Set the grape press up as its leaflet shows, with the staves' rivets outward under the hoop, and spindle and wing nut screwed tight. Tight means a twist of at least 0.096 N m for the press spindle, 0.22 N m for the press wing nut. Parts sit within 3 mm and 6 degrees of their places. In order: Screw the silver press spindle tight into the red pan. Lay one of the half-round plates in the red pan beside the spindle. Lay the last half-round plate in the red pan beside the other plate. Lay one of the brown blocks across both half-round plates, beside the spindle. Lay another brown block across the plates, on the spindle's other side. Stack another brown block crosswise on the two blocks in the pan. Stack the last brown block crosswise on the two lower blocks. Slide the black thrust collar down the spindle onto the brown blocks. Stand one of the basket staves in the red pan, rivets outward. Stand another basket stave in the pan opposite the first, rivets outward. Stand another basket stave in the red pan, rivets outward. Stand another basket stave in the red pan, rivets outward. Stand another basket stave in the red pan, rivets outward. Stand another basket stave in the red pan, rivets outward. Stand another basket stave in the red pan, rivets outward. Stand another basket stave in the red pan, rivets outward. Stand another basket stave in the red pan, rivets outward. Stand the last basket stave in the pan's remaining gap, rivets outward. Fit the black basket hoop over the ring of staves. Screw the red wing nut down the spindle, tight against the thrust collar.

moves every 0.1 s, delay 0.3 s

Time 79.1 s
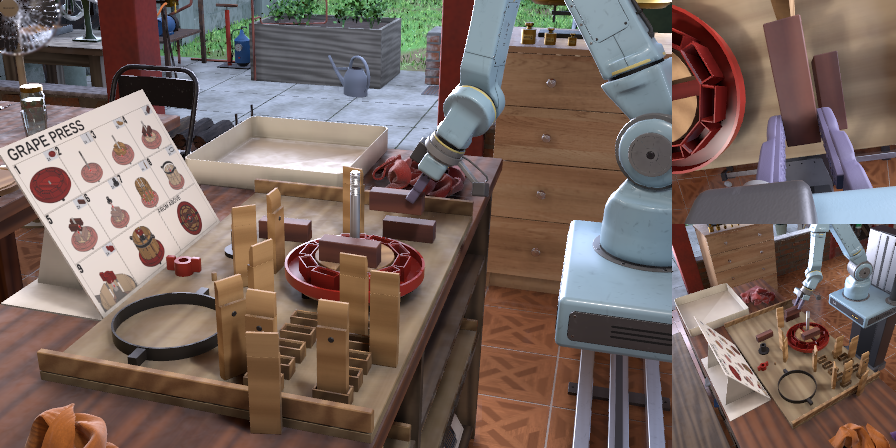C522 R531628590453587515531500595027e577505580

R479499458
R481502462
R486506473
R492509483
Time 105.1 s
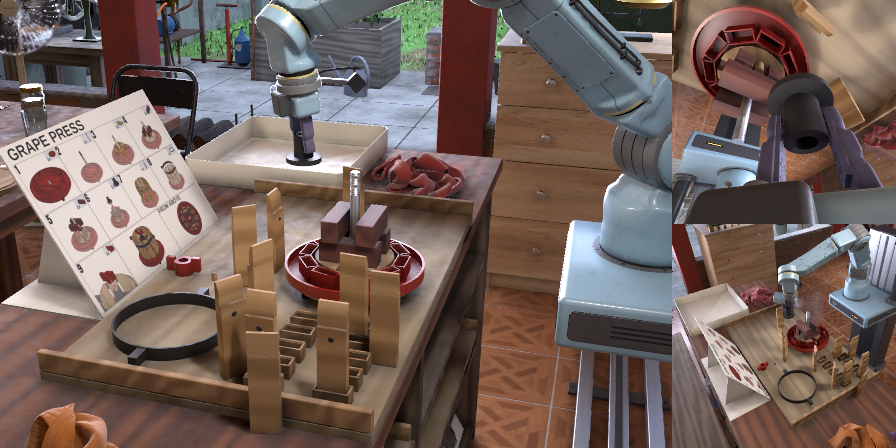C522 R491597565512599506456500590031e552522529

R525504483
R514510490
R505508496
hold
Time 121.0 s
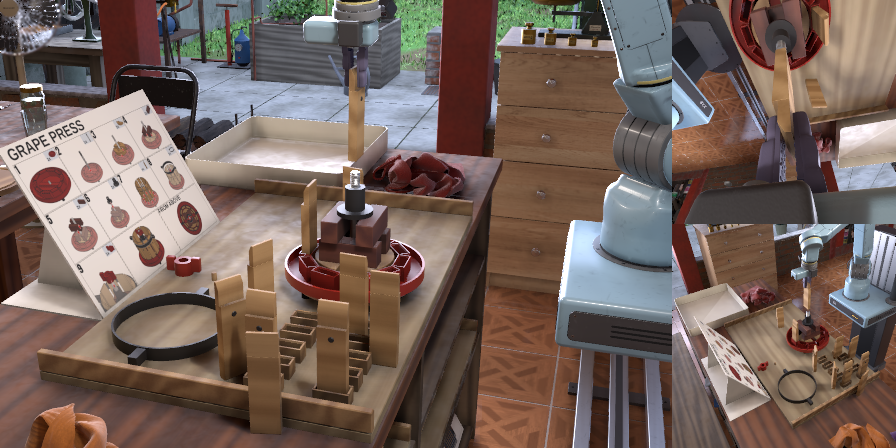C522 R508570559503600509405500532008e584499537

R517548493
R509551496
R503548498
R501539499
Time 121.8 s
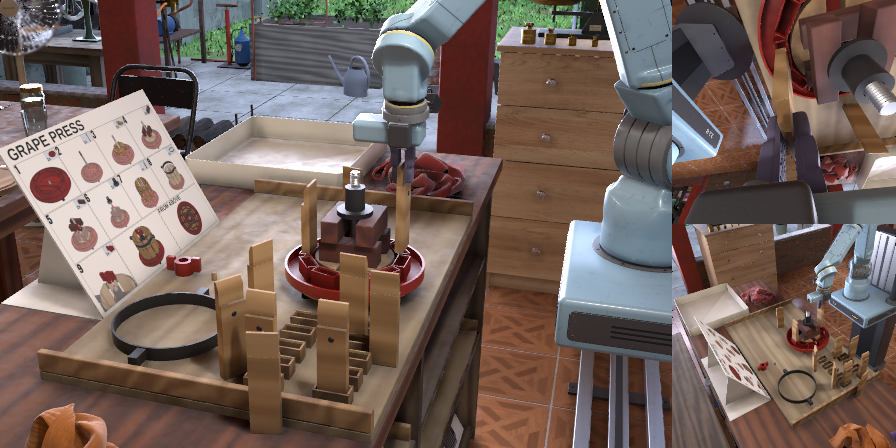C522 R526606551503599510405500531008e584500533

hold
R500505500500499500500
R499510500500498499500
R499513500
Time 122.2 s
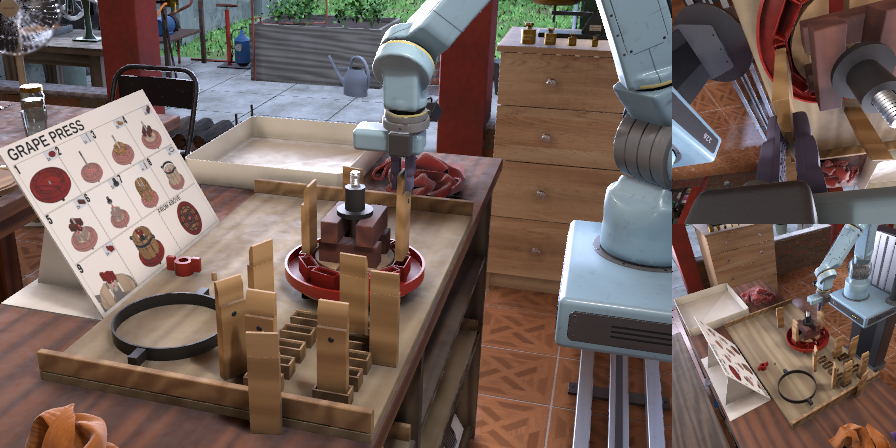C522 R526608551503600509405500531008e582501531

R500514500500500500500
R501513500
R500511500
R500507500
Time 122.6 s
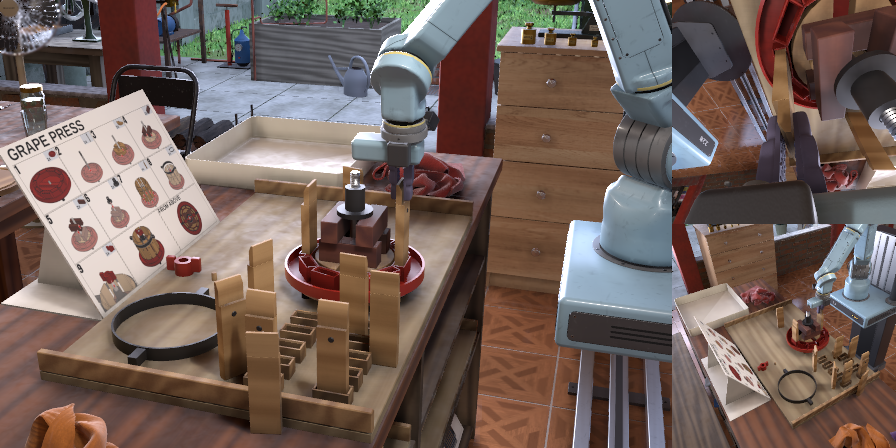C522 R526613551504599510404501530008e579503531

hold
R500501500
hold
R500501500500500500510
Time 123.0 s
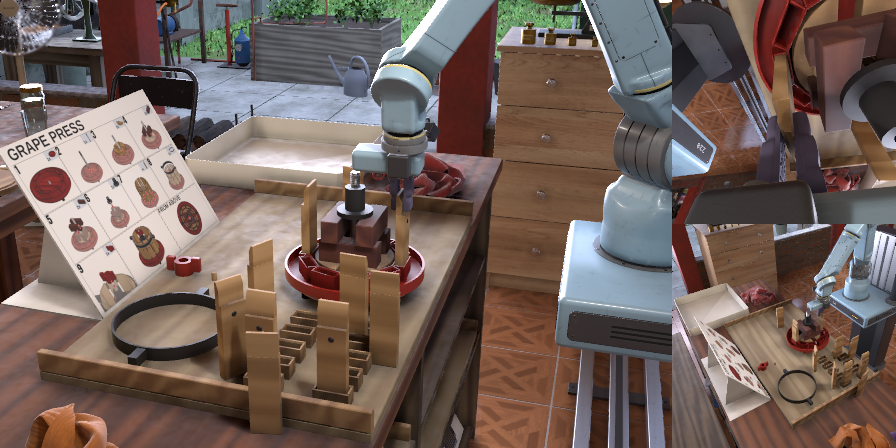C522 R526617551504599510405501530008e575504530

R500501500500500500508
hold
hold
hold
hold
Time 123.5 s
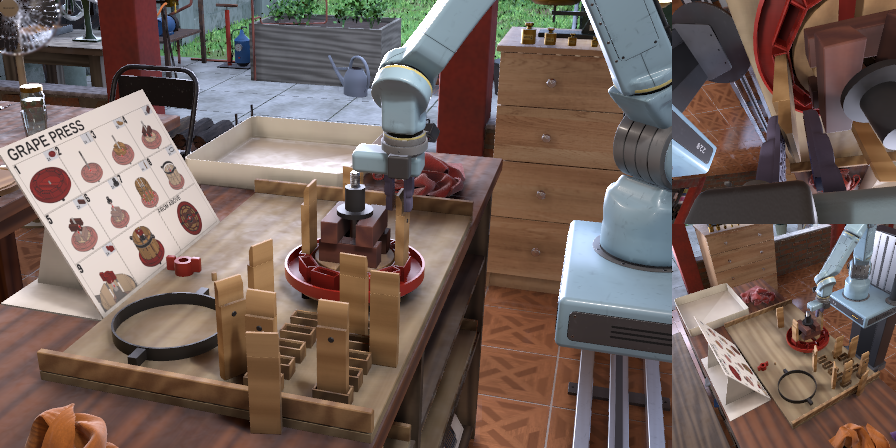C522 R526617551504599510405501530017e575504530

R501497500
R501494500
R501492500
R500490500
R500486500
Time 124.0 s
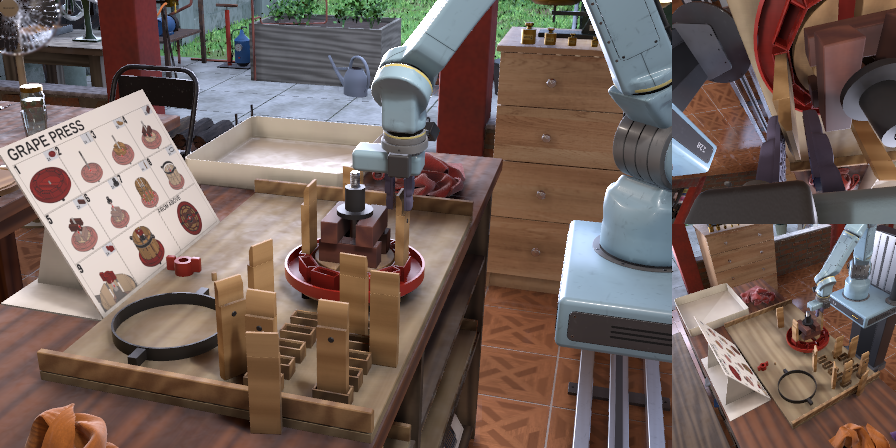C522 R526616551503599510405500530016e576504530

R500483499500500500507
R498482498
R494482497500502500500
R485484492500504500500
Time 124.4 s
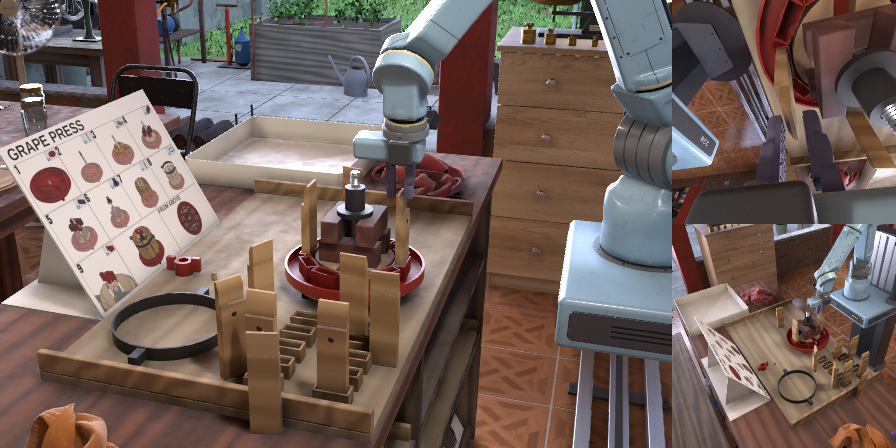C522 R526611551503599510405500530016e579502531

R476488486500506500500
R466496479500509500500e480515481
R458504475500511500500e470523475
R455508473500512500500
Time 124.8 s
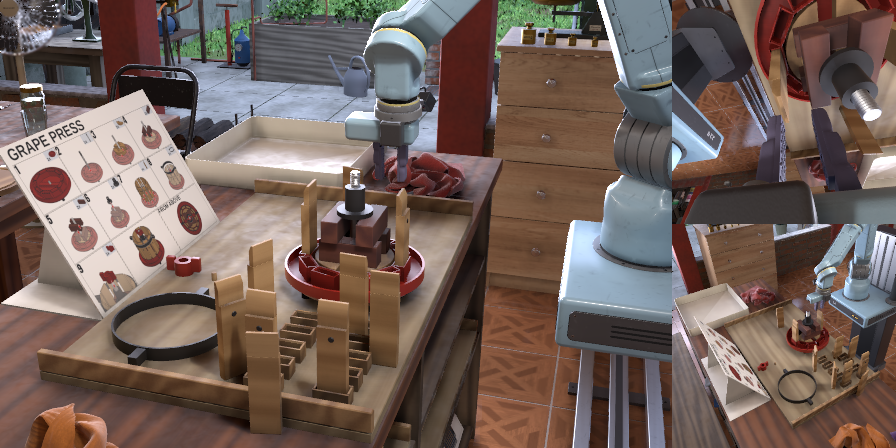C522 R522603548503599509406500534023e582500532

R454510473500512500500
R455510473500512500500
R455511473500512500500
R456511475500512501500
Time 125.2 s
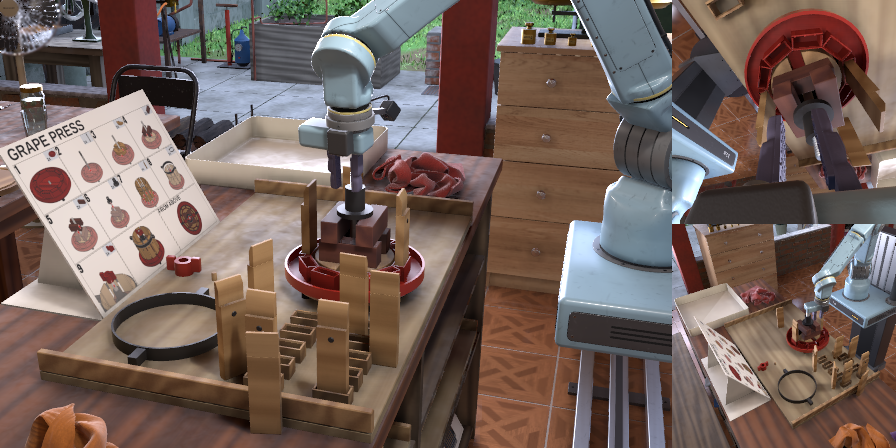C522 R504604537505599509413500549023e571509522

R459512477500511501500
R470514482499508500500
R483515490499505500500
R492509497e493512495
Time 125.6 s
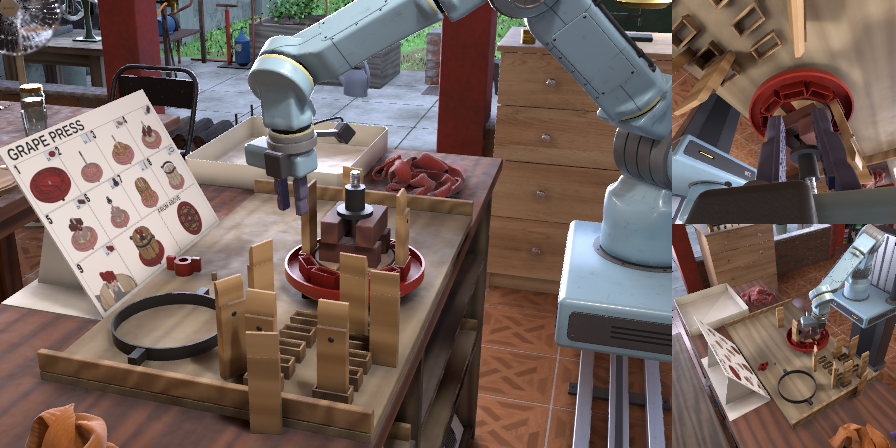C522 R484609526507599508423500564023e557524515

hold
hold
hold
R497505497
